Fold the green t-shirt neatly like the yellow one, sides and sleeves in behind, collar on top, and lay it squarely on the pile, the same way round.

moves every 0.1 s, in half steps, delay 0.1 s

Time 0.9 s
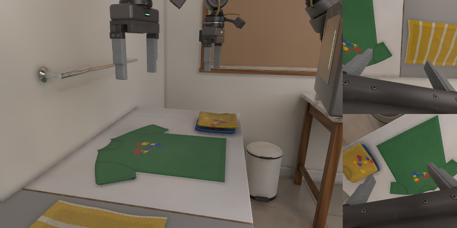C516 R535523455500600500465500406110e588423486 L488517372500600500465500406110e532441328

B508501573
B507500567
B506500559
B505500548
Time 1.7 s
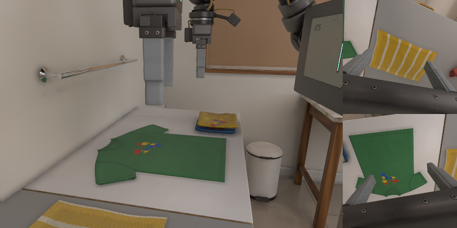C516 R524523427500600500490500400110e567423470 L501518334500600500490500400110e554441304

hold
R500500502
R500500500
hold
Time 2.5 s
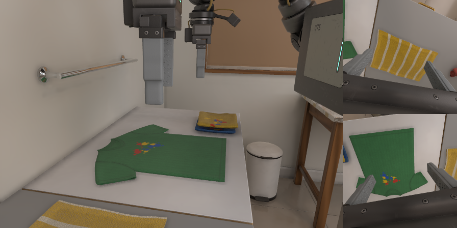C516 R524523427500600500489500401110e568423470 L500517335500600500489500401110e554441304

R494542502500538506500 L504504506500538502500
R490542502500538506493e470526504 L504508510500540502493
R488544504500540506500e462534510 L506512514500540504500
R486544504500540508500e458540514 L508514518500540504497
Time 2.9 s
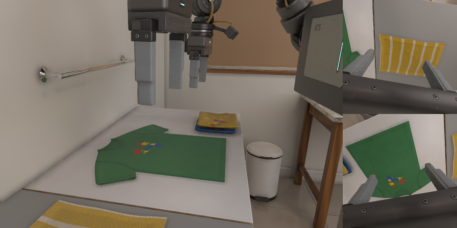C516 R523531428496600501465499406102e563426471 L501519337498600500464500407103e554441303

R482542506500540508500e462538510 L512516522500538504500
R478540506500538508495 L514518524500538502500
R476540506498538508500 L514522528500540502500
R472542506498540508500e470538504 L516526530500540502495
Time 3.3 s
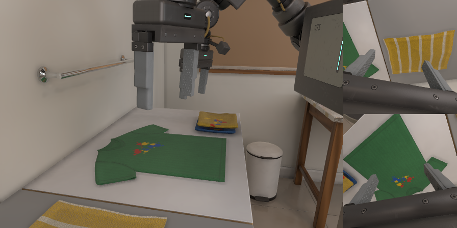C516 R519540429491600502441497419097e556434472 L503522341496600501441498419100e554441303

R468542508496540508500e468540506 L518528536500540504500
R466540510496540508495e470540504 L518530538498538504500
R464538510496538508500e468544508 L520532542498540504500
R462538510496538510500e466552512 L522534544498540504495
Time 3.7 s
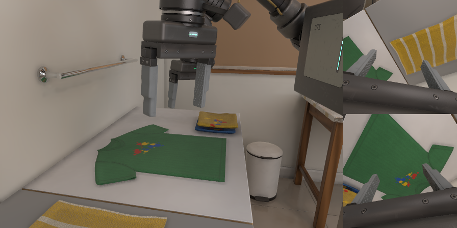C516 R513548430487599503422492439092e550441473 L506528348494600501421496438095e553442303

R460538510496538510500e470550510 L522534546500540504500
R458538510496540508495 L522538548498538502500
R456538510496540508500 L524540550498538502500
R456538510494538510500 L526540552498540504495
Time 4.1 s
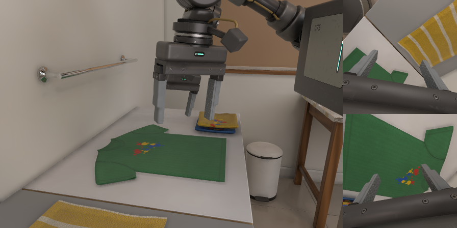C516 R504556432482598504408485465087e543453474 L511536358492600501407493465090e548445308

R454536512494538510500e476550508 L528542554498540504500
R452534514492538510495e474556514 L528544556498540504500
R450534514492538508500e476558510 L528544556498540504500
R450534514492538510500e482548502 L528546558498540504495
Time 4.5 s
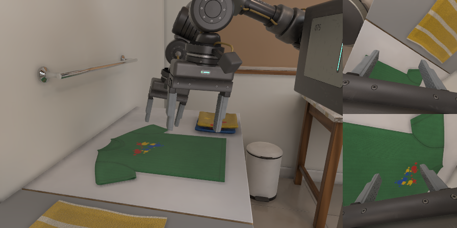C516 R494563434477597505403478491082e538463476 L516545369490599502401490492085e541447316

R450532512492538510500 L528546558496538504500
R450530510492538510495 L528546558496538504500
R448530512492538510500 L530546558496538504500
R448530514490538510500 L528546558496540504495
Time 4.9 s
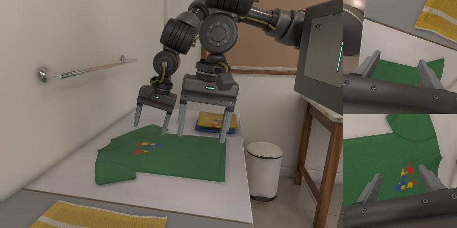C516 R486569436473596506405473514077e536470475 L521553379488599502402488515080e536450325

R448530512490538510500 L528546558496540504500
R450526512490538510495 L528544558496540504500
R450526512490538510500 L530544558496538504500
R452524512488536510500 L528544554496538504495
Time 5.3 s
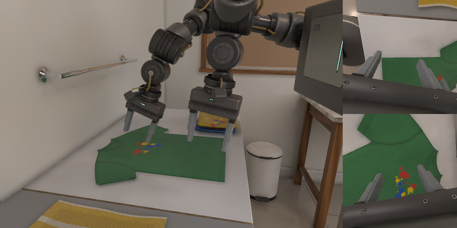C516 R475575438469595507414469540072e534479474 L526562391486599503410486541075e529455338

R452524510488536510500 L528544554496538504500e484528574
R454522510488536512495 L526542552496540504500e490526576
R456520510488536512500 L524540550494540504500
R458520512488536512500 L524538548494538504495
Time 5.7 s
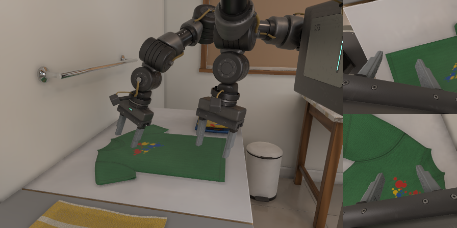C516 R466579440465593508429468563067e533487471 L531570401484599504424486564070e526461354

R458520510488538510500 L524538548494538504500
R460518510486536510495 L522536546494538504500
R462516508486536510500 L520532542494540506500
R466514510486536512500 L520530538494540506495
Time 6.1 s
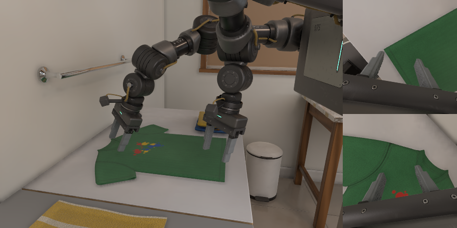C516 R457584443460591508452471583062e533497467 L536578412482598504447487584065e525469370

R468514506486536512500 L520528536494540504500
R470512508486536512495 L518528534494538504500
R472512506484536512500 L514524530494538504500
R476510504484534512500 L512522526494538506495
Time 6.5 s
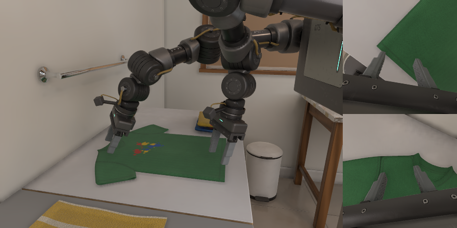C516 R452586444457590510473477593057e534503463 L539583418481598504468490594060e526473378

R478506506484534512500 L510518522494538506500e506524530
R484506504484534510495 L510514520492538506500e502528522
R486506502484534510500 L510512516492538504500e500526514
R488506502484534512500 L506510512492538504495e500522510
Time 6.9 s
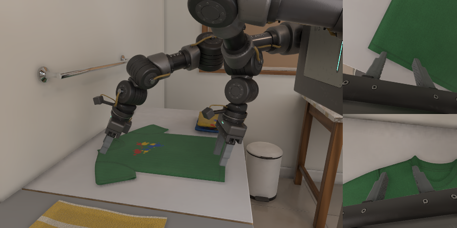C516 R448587445453587510497487599052e536509459 L541587422478598504494494600055e527478384

R490502502482534512500 L504506508492538506500e498518506
R496500502482532512500 L504504506492536506500e498518504
R498500500488522508500 L502502504496524504500
R500500500496510504497
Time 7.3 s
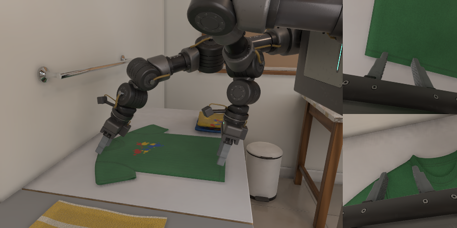C516 R446588445448585511521500598052e535510462 L542588424476597505521500598050e526482385

R500500498500502500497 L500500500500502500500
R500500500500498500497
hold
hold
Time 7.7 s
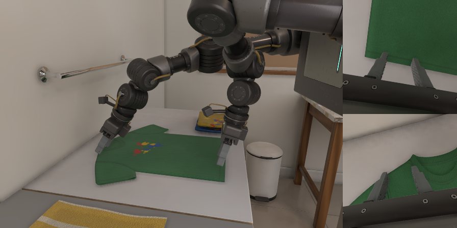C516 R446588445448585511521500598049e535510462 L542588424476597505522500598050e526482385

hold
hold
R498510500 L504512498
R498520502 L506524498
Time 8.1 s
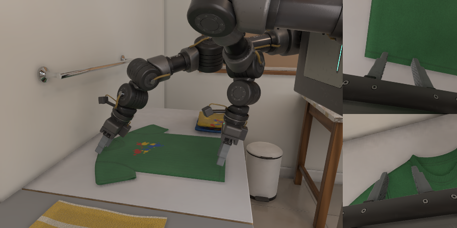C516 R446589445448585511521500598049e536511461 L542589424476597505522500598050e526483386

R498526502 L504528500e496538502
R498520500 L500522500e494538496
R500516498 L502516498e492536490
R500510498 L502512498e494526492
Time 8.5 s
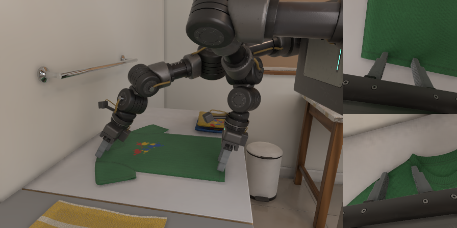C516 R446593445448585511521500598049e538517455 L543594424476597505522500598050e525490385

L502506500e498516496
hold
hold
hold
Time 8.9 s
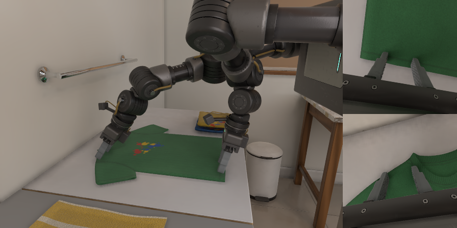C516 R446593445448585511521500598049e539518453 L543594424476597505522500598050e525491384

R500502500500500500495 L500502500500500500494
hold
hold
hold
hold
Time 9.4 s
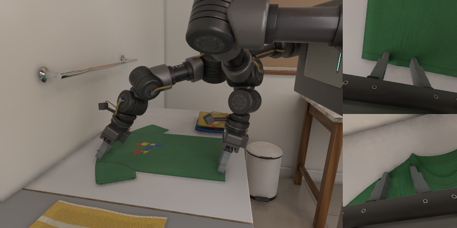C516 R446593445448585511521500598044e539518453 L543594424476597505522500598044e525491384

hold
R500502500500500500495 L500502500500500498495
hold
hold
L500502500500500500500
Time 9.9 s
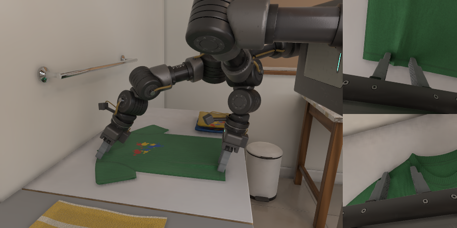C516 R446593445448584511521500598040e539518453 L543594424477597505522500598039e525491384

hold
hold
R500502500500500500495 L500502500500500500495
hold
hold
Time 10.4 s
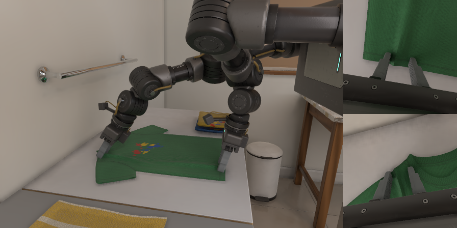C516 R445593445448584511521500598035e539518453 L543594424476597505522500598038e525491384

hold
R500502502498500498495 L500502498500500500495
hold
R500502502500500500500
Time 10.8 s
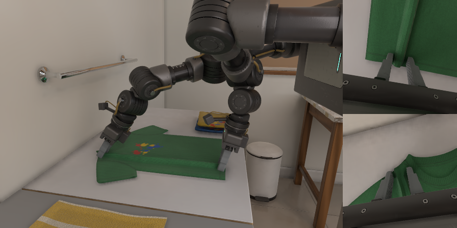C516 R446593445448585511521500598030e539518453 L543594424476597505522500598029e525491384

L500502500
R500502500
hold
hold
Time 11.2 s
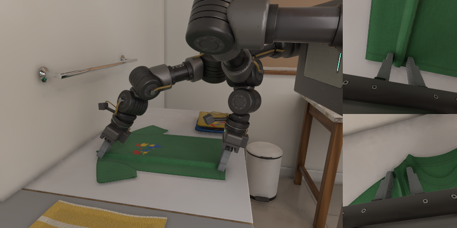C516 R446593445448585511521500598030e539518453 L543594424476597505522500598029e525491384

R500502500500500500495 L500502500500500500495
hold
hold
hold
hold
